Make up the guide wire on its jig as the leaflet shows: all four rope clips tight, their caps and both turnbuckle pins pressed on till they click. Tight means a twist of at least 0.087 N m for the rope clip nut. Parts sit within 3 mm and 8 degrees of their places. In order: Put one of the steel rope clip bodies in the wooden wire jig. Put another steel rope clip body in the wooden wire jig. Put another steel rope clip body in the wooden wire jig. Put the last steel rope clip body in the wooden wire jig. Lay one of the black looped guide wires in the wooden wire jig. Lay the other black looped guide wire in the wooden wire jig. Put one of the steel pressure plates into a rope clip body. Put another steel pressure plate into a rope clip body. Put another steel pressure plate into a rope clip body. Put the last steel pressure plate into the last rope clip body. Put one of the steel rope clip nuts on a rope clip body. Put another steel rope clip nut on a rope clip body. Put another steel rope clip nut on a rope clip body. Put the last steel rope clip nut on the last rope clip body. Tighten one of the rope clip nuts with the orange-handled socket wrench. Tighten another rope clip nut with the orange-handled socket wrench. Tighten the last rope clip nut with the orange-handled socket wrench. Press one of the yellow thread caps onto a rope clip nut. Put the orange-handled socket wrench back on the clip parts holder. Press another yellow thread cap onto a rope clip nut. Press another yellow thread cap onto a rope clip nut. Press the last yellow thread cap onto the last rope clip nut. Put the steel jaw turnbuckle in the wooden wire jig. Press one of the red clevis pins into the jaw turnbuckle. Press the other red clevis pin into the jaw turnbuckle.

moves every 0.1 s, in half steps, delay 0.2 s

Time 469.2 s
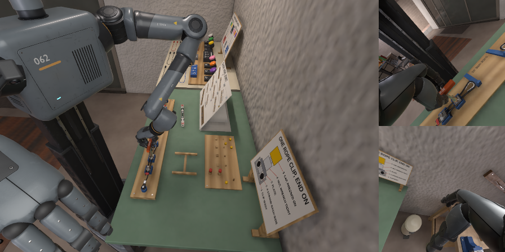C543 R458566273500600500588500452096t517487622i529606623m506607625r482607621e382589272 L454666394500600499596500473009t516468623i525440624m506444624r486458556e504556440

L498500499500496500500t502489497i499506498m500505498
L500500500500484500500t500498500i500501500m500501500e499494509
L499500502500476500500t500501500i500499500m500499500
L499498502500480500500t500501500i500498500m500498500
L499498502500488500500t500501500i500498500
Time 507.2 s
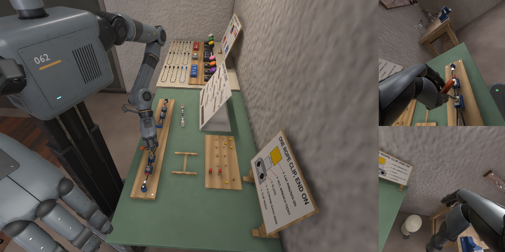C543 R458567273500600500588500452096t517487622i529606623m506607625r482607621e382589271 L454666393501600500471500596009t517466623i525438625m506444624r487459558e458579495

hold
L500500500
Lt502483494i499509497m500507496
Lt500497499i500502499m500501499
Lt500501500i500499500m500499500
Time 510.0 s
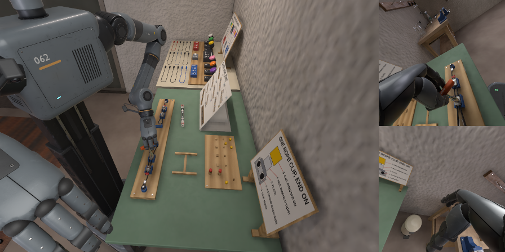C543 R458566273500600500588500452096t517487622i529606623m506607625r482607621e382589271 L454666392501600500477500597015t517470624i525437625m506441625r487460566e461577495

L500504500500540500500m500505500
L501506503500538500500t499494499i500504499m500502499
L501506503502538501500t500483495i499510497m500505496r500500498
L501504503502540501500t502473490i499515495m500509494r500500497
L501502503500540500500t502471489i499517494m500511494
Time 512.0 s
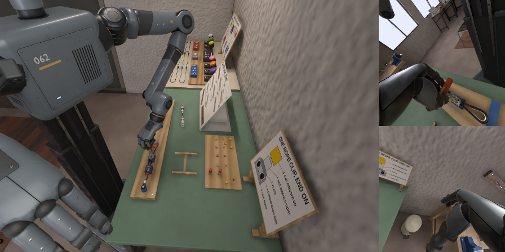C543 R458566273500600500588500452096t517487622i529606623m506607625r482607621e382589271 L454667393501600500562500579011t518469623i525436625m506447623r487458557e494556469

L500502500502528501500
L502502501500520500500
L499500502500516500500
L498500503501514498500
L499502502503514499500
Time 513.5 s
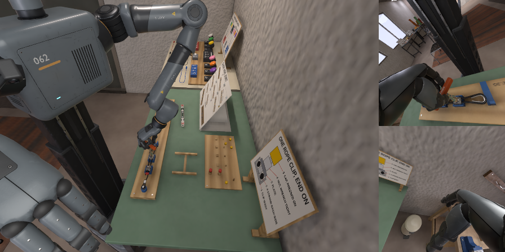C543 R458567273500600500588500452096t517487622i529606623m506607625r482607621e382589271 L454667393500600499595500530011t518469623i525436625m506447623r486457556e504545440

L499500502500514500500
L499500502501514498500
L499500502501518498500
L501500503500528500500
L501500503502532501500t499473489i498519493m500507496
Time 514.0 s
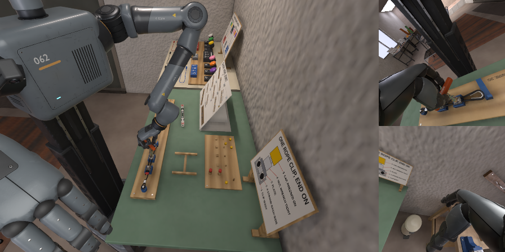C543 R458566273500600500588500452096t517487622i529606623m506607625r482607621e382589271 L454667394501600500598499518011t519469623i525435625m506448623r486457556e505547439

L500500500500526500500
L500500500500520500500
L500500500500516500500e502502479
L502500501500514500500
L502500501501514498500
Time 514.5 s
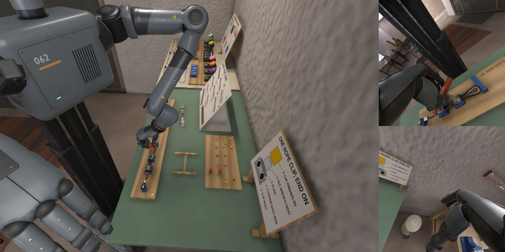C543 R458566273500600500588500452096t517487622i529606623m506607625r482607621e381588271 L454667394500600500600500496011t519469623i525435625m506448623r486457556e505548435

L499500502501518498500
L499500502500528500500
L502500501500532500500
L502500501500522500500
hold
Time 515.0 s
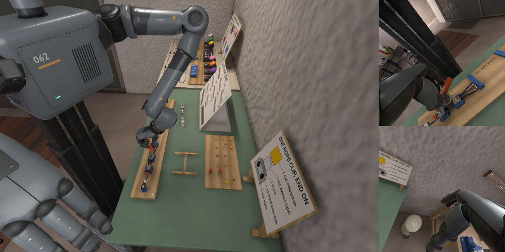C543 R458567273500600500588500452096t517487622i529606623m506607625r482607621e381588272 L454667394500600500598500479011t519469623i525435625m506448623r486457556e505549431

Lt498473489m500507497
hold
Lt498482494i499513496m500504498
Lt500496499i500503499m500501499
Lt500501500i500499500m500500499
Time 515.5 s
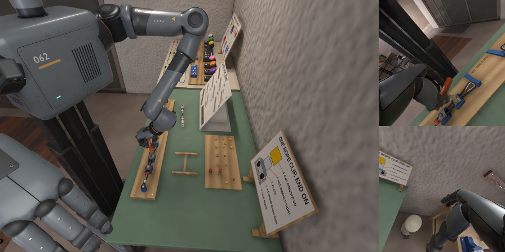C543 R458566273500600500588500452096t517487622i529606623m506607625r482607621e381588272 L454667394500600500596500473011t519469623i525435625m506447623r486457556e505549430

Lt500501500i500499500m500499500
Lt499501500i500498500m500498500
Lt499502500i500498500m500497500
Lt499504499i500496499m500491500r500501502
Lt498504500m500489501r500501505
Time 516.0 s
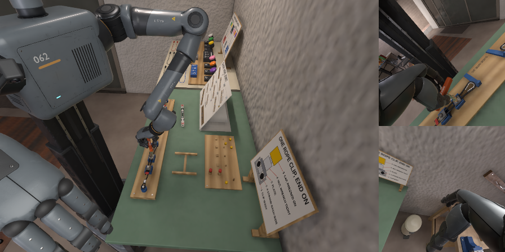C543 R458566273500600500588500452096t517487622i529606623m506607625r482607621e381588272 L454667394500600500596500473016t520471624i525432625m506446623r486457556e505549430

Lt498502500i500498499r500501505
Lt498499500i500501500r500501505
Lt499498500r500501505
Lr500501505
hold
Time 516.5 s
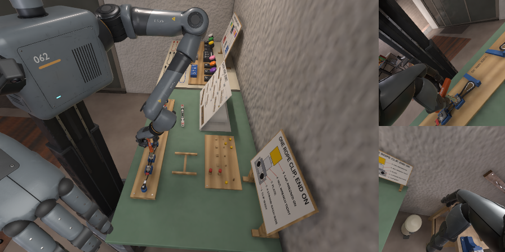C543 R458566273500600500588500452096t517487622i529606623m506607625r482607621e381588272 L454667394500600500596499472026t517474623i526429624m506434624r487459562e505549430

L500498500t500498500
Lt500491498i500504499m500504499r500500499
L500498500t501484495i499508498m500507497r500500497
Lt501484495i499509498m500507497
Lt501489497m500504499r500500497
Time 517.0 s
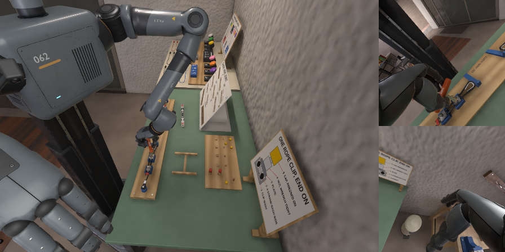C543 R458566273500600500588500452096t517487622i529606623m506607625r482607621e381588272 L454667394500600500596499472021t517471623i526430624m506436624r487459566e505549430

Lt500493498m500501500r500500497
Lt500494499i499507499m500499501
Lt499497499i500506499m500498501r500500497
L500498500500498500500t500498500i500504500m500499501r500500499
L500500500500488500500t500499500i500501500m500501500r500500501
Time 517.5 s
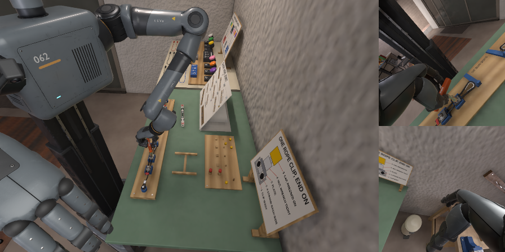C543 R458566273500600500588500452096t517487622i529606623m506607625r482607621e381588272 L454666394500600500596500473016t518468622i526430625m506441622r487459561e505549430

L499500502500480500500t500500499i500499500m500501499
L499500502500474500500t500500499m500500499e499494516
L498500499500470500500
L498500499500468500500
L498500499499466502500i500501499
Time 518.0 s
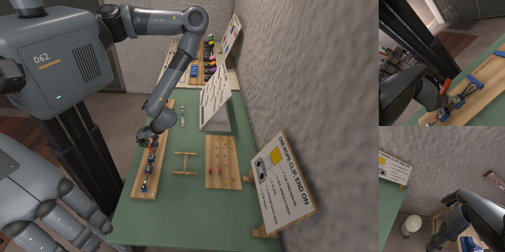C543 R458567274500600500588500452096t517487622i529606623m506607625r482607621e382589271 L454667394501600500599499489017t518469622i526429625m506441622r487459562e505548434

L498500499499466502500t500501501i500503500m500497501r500500501
L499500502500466500500i500503500e498490518
L499500502500466500500
L498500499499472502500t500502500m500497501r500500502
L498500499499484502500t499503500m500496501r500500503
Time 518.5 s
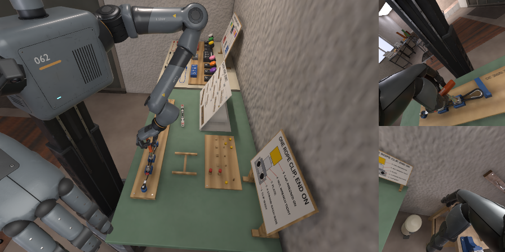C543 R458566274500600500588500452096t517487622i529606623m506607625r482607621e381588271 L454666394500600500598500521019t518470623i525432625m506438623r487459562e504546440

Lt499503501r500500503
Lm500497501r500500502
Lt500501501
Lt500501500r500500501
hold
L500500500500498500500t500495500i500504500m500503501
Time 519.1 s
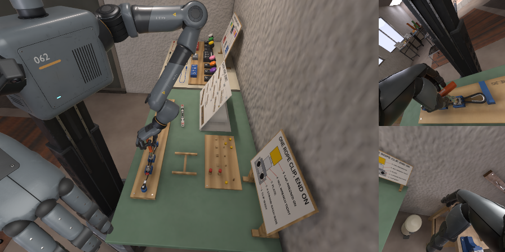C543 R458566273500600500588500452096t517487622i529606623m506607625r482607621e381588271 L454666393499600500595501531025t517474624i525432625m506433624r487459566e504546442

L500500500500488500500i500505500m500504500
L502500501500484500500t500495500i500505500m500505500
L502500501500490500500t500495500i500505500m500505500
Lt500495500i500505500m500505500
Lt500495500i500505500m500505500
Lt500498499i500501499m500501499e499502504
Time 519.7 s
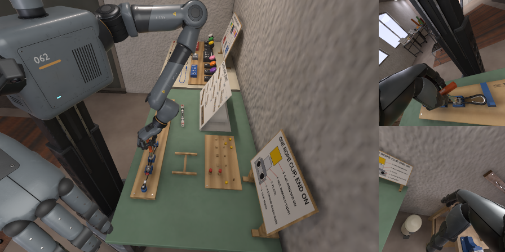C543 R458566274500600500588500452096t517487622i529606623m506607625r482607621e381588271 L454667393499600500592501538013t517468624i525439625m506439625r487459566e504545442

L500498500t501492497i500503498m500503498r500500499e499502509
L500496500t502486495i500505498m500505497r500500497e497506515
L500494500t502485495i499507498m500506497e497504519
L499494502r500500497e497500515
Lt501487496r500500497e499498509
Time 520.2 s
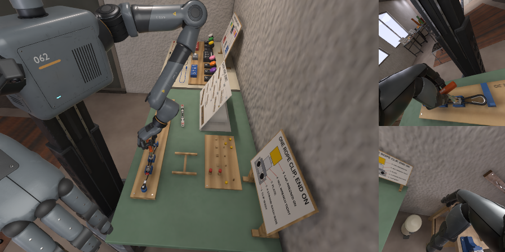C543 R458566273500600500588500452096t517487622i529606623m506607625r482607621e381588272 L454666393499600500592501538010t517466623i525440624m506440624r487459565e504546444

hold
Lm500506498r500500497
hold
Lr500500497
hold
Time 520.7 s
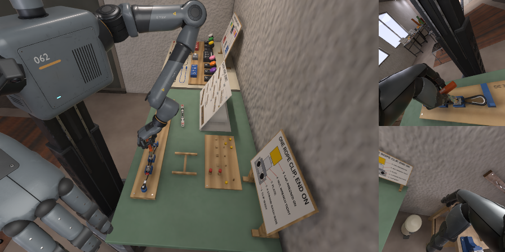C543 R458567273500600500588500452096t517487622i529606623m506607625r482607621e381588271 L454665394499600500592501538009t517466623i525440625m506440624r487459560e503546446

L500496500
L500484500r500499498
L499474497500498500500
L500474493500492500500e494486515
L500480490500484500500e493492524
L500488490500472500500e488508540
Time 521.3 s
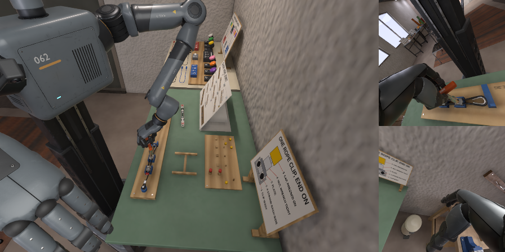C543 R458566273500600500588500452096t517487622i529606623m506607625r482607621e381588271 L454662393499600500592501539009t517466623i525440625m506440624r487458557e503544448

L498494492500466500500e482520558
L497496493500464500500
L499498494500462500500
L499498494498462499500
L499498494498462499500
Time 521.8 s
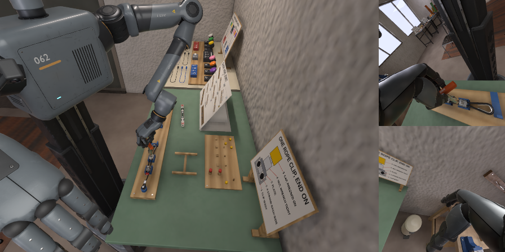C543 R458566273500600500588500452096t517487622i529606623m506607625r482607621e382589271 L454659390499600500578500563009t517466623i525440625m506440624r487458557e498549463

L499498494498462499500
L499498494498462499500
L499500494498462499500
L499500494500462500500
L499500494500462500500
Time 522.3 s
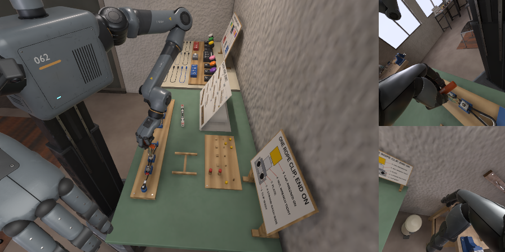C543 R458566273500600500588500452096t517487622i529606623m506607625r482607621e382589271 L454659388500600500551500586009t517466623i525440625m506440624r487458557e486560479

L500500493498462499500
L499500494498464499500
L499500494498462499500
L500500493498462499500
L500500493500462500500
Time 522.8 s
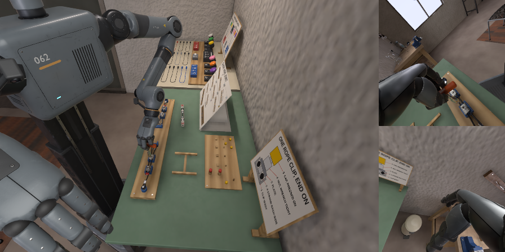C543 R458566273500600500588500452096t517487622i529606623m506607625r482607621e382589271 L454659387500600500518500598009t517466623i525440625m506440624r487458557e475570487

L500500493500464500500
L498500492498464499500
L497500493498462499500
L499498494500462500500
L499498494500464500500
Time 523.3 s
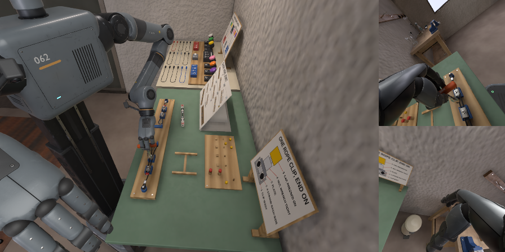C543 R458566273500600500588500452096t517487622i529606623m506607625r482607621e382589271 L454659385500600500487500599009t517466623i525440625m506440624r487458557e467577491

L498500492500464500500
L498500492501462498500
L500500493501462498500
L499500494500464500500
L499500494500464500500
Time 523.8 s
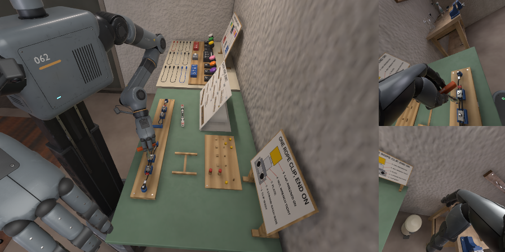C543 R458566274500600500588500452096t517487622i529606623m506607625r482607621e382589271 L454658383500600500453500588009t517466623i525440625m506440624r487458557e457588491

L500500493501464498500
L498500492501462498500
L498500492500462500500
L499500494500464500500
L499500494501464498500e464536471
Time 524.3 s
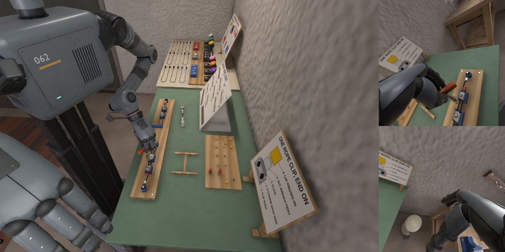C543 R458566274500600500588500452096t517487622i529606623m506607625r482607621e382589271 L454659381500600500423500564009t517466623i525440625m506440624r487458557e443602486

L500500493501464498500
L500500493500464500500
L500500493500462500500
L500500493500462500500
L499500494500464500500
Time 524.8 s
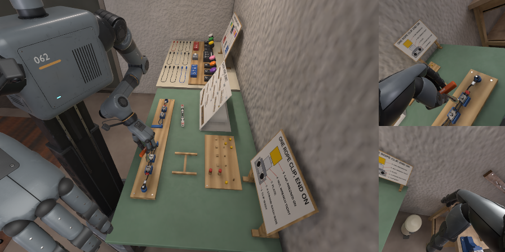C543 R458566273500600500588500452096t517487622i529606623m506607625r482607621e381588271 L454659379500600500406500534009t517466623i525440625m506440624r487458557e432611477

L499500494501464498500
L500500493501464498500e470526455
L500502493500462500500
L500502493500462500500
L500502493500464500500
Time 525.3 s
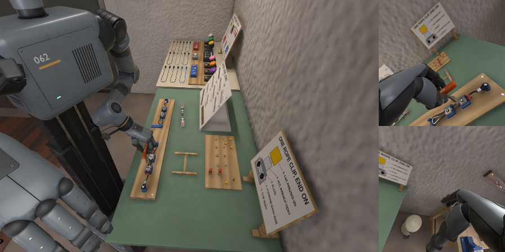C543 R458566274500600500588500452096t517487622i529606623m506607625r482607621e382589271 L454659378500600500400500500009t517466623i525440625m506440624r487458557e422618466

L498504492500468500500e459512453
L500508493500474500500e458506459
L499510494500484500500e469502471
L499506497501492498500e485500487
hold
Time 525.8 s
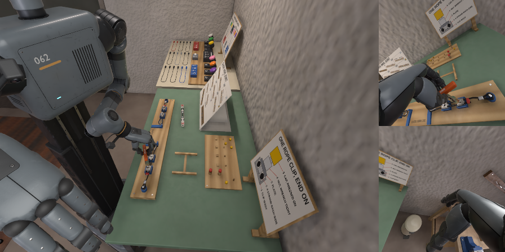C543 R458566273500600500588500452096t517487622i529606623m506607625r482607621e382589271 L454660375500600499404500471009t517466623i525440625m506440624r487458557e412621456

hold
hold
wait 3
L500500500500502500500
L503502499500508500500
L504504501500510500500
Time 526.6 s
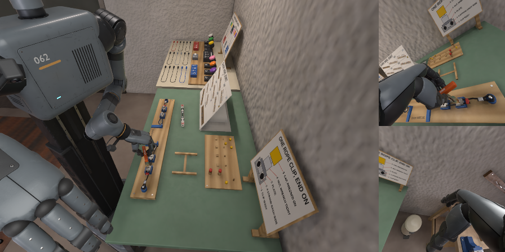C543 R458566273500600500588500452096t517487622i529606623m506607625r482607621e382589271 L454661375500600500405500469009t517466623i525440625m506440624r487458557e411621455

L502506501
L500508500499502502500
L500506500
hold
L500502500
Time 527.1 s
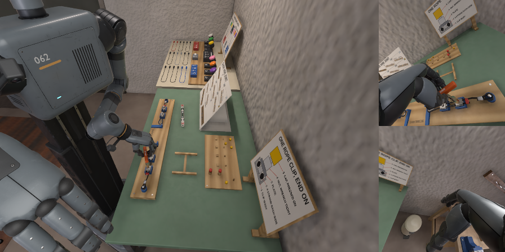C543 R458566274500600500588500452096t517487622i529606623m506607625r482607621e382589271 L454662375500600500404500474009t517466623i525440625m506440624r487458557e412621457

hold
L500502500
L500502500
L500502500
L500504500
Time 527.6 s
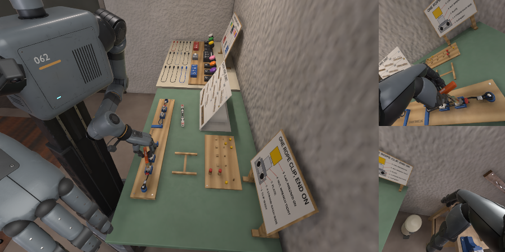C543 R458566273500600500588500452096t517487622i529606623m506607625r482607621e382589271 L454663375500600500404500474009t517466623i525440625m506440624r487458557e412621457

L500504500
L500506500
L499508502
L500498500
hold
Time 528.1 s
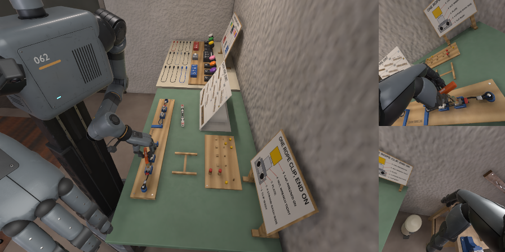C543 R458566273500600500588500452096t517487622i529606623m506607625r482607621e382589271 L454664375500600500403500474009t516466623i525440625m506440624r487458557e412621457

hold
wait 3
L499500502
L497500501
L496502499
L496506499
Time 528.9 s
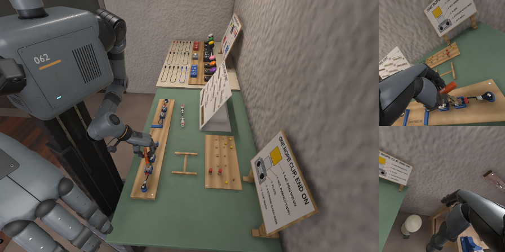C543 R458566273500600500588500452096t517487622i529606623m506607625r482607621e382589271 L454664375500600500404500474009t516466623i525440625m506440624r487458557e412621457

L497508501
L499508502
L500508500
hold
hold
